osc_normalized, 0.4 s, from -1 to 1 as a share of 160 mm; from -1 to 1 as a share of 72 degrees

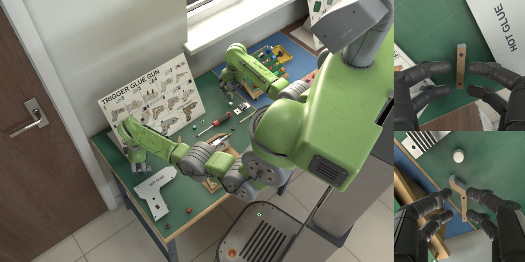R 525 -335 821, 16 -17 -97, 70 71 -1, 18, tips 19 -17 147, 18 17 147, -18 18 146, -18 -17 146. L 583 213 778, -1 -1 -100, -67 74 0, 20, tips 18 18 130, 18 -18 130, -18 -18 131, -18 18 131. Base. Camera -36 635 2009, 36 -46 -81, -79 -61 0

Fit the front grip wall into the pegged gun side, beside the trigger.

[0.000, 0.000, 0.000, 0.000, 0.000, 0.000, 0.71, 0.000, 0.000, 0.000, 0.000, 0.000, 0.000, 0.000, 0.000, 0.000, 0.000, 0.000, 0.000, 0.010, 0.014, 0.000, 0.002, -0.002, -0.001, 0.68, 0.000, 0.000, 0.000, 0.000, 0.000, 0.000, 0.000, 0.000, 0.000, 0.000, 0.000, 0.000, 0.000, 0.000, 0.000]
